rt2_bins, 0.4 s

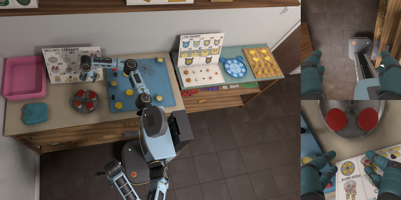R 414 -566 166, 1 0 -100, 94 -34 1, 58, tips 18 -37 131, 19 37 131, -19 37 131, -19 -37 131. L 327 178 348, 0 0 -100, 0 -100 0, 112, tips 19 66 131, 19 -66 131, -19 -66 131, -19 66 131. Base. Camera 323 321 1607, -21 -40 -89, -97 21 14

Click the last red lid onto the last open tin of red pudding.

0 67 78 166 129 127 100 121 128 128 128 128 128 128 128 128 128 128 128 128 128 128 128 128 128 128 0 128 128 128 128 128 128 128 128 128 128 128 128 128 128 128
